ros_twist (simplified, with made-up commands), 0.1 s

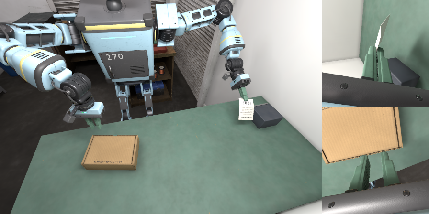R 490 -119 190, 9 -1 -100, -12 -99 0, 20. L 380 629 163, 88 6 -48, -48 2 -88, 0. Base. Camera 884 132 701, -68 6 -73, 11 99 -1

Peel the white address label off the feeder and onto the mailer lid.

right_twist: {linear: {x: 0.000, y: 0.000, z: 0.000}, angular: {x: 0.00, y: 0.00, z: 0.00}}
right_gripper: {position: 0.020}
left_twist: {linear: {x: 0.059, y: -0.220, z: -0.001}, angular: {x: -0.09, y: 0.27, z: -0.53}}
left_gripper: {position: 0.000}
cmd_vel: {linear: {x: 0.000, y: 0.000}, angular: {z: 0.00}}
